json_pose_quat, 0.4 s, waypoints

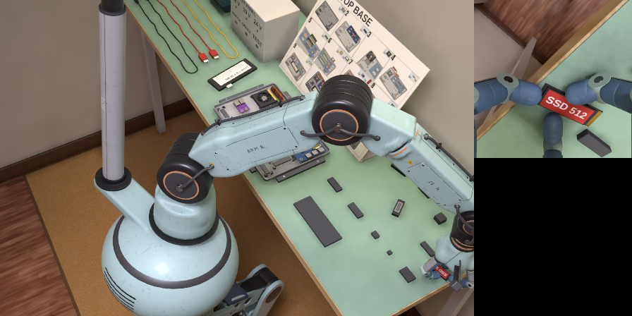R 265 -514 0, 0 0 -100, 3 100 0, 24, tips 0 -19 133, 18 10 133, -17 10 133. Base. Camera -512 -629 1199, 44 45 -78, 71 -70 0
{"arm": {"position": [0.265, -0.514, 0.000], "rotation": [0.001, 0.016, 1.000, -0.001], "gripper": 0.024, "thumb": [0.000, -0.019, 0.133], "index": [0.018, 0.010, 0.133], "middle": [-0.017, 0.010, 0.133]}, "base": [0.000, 0.000, 0.000]}

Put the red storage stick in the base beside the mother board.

{"arm": {"position": [0.265, -0.514, -0.001], "gripper": 0.008, "thumb": [0.000, -0.016, 0.130], "index": [0.010, 0.006, 0.128], "middle": [-0.010, 0.005, 0.128]}}
